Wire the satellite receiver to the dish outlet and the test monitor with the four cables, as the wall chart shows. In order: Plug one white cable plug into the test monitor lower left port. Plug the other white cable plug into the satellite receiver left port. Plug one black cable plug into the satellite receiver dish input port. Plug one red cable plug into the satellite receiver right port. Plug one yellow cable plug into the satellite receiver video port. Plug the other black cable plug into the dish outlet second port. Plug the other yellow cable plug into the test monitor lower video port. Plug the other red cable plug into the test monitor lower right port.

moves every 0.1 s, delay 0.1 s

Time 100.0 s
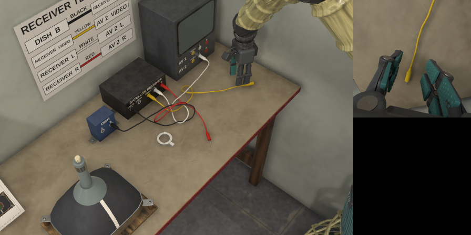C550 R550766519500600500472500596046e566616442

Re499502503
hold
R500499499
hold
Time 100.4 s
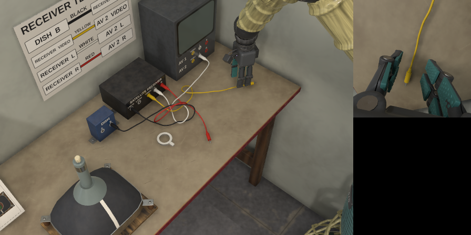C550 R550767519500600500473500596046e566617443

R500503500500499500484
R499510500500498500500
R499516500500498500485
R500518500
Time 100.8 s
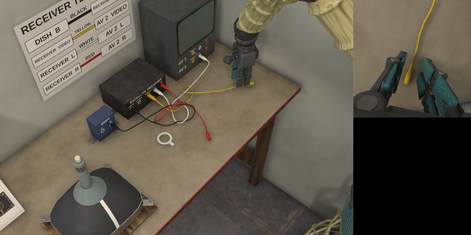C550 R550771519500600500471500596025e565619446

R500515500500499500500
R500510499
R500507499
hold
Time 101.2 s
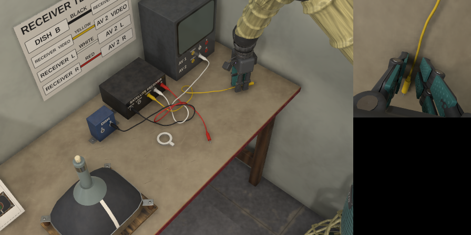C550 R550776519500600500470500595025e563621450

hold
R500501500500500500475
hold
hold
